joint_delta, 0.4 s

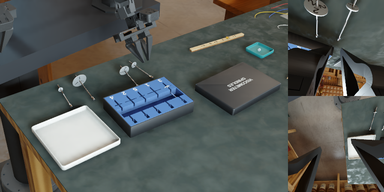R joints 33 12 79 -2 92 35, 406 -250 234, -2 -5 -100, 3 100 -5, 66. L joints 40 21 106 -40 32 69, 482 209 66, 55 -1 -84, 2 100 -1, 19. Camera 1256 -595 744, -56 58 -60, 70 71 3

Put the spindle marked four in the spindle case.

L505509531446470562500
